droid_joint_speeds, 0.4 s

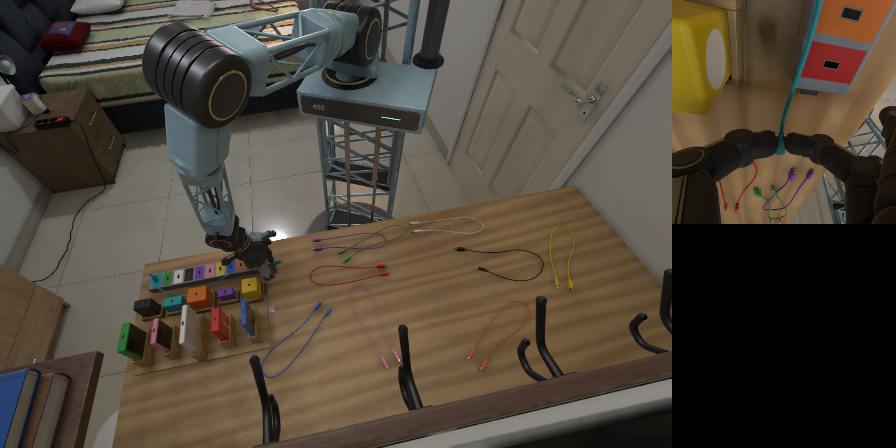R joints 10 69 -16 112 -125 -28 -108, 475 -159 55, -23 21 -95, -81 -59 7, 5, tips 0 -18 158, 30 106 171, 0 10 161, -30 106 171. Torso joints 727. Camera 904 253 1016, -54 -21 -81, -31 95 -4

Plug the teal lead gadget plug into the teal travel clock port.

[0.06, -0.38, 0.09, 0.20, 0.26, 0.65, -0.22, 1.00, 0.000, 0.003, -0.002, 0.000, -0.015, 0.006, 0.000, -0.008, -0.007, 0.000, -0.011, 0.004, 0.000]
